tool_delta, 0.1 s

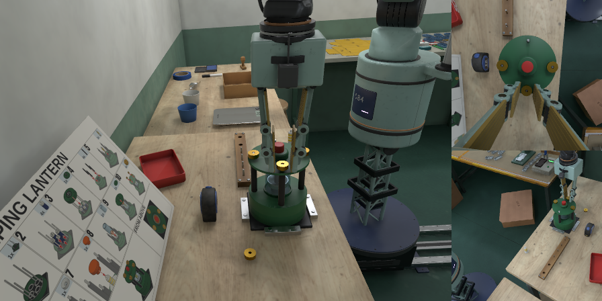R 95 344 562, 0 100 0, 99 0 -10, 31. Base. Camera 525, -3 49 87, 100 6 0

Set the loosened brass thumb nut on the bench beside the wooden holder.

R500500500500500500491
